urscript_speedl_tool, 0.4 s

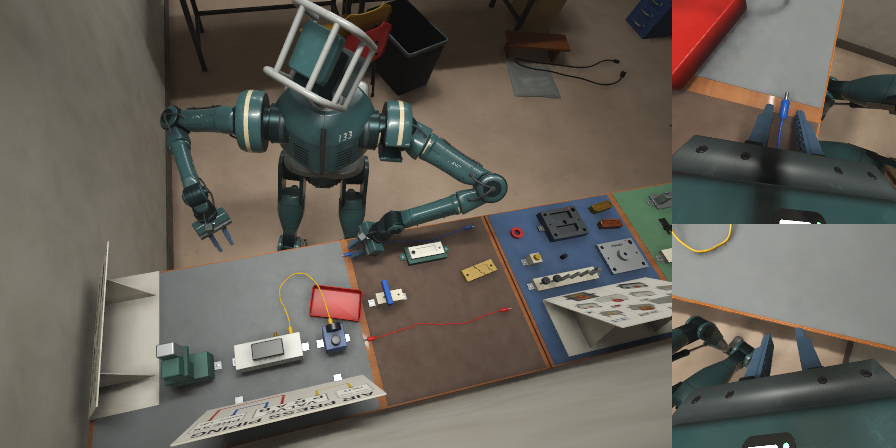R -317 1162 506, 30 86 -40, -79 -1 -61, 32. L 124 1193 505, -55 82 -14, -25 -1 97, 30. Base. Camera 1223, 5 89 46, 100 -5 0

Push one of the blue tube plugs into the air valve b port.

speedl(in_tool([0.000, 0.000, 0.000, 0.00, 0.00, 0.00]), a=5) # right
rq_move(182) # right
speedl(in_tool([-0.001, -0.002, 0.039, 0.00, 0.00, 0.00]), a=5) # left
rq_move(194) # left
set_base([0.000, 0.000, 0.000])
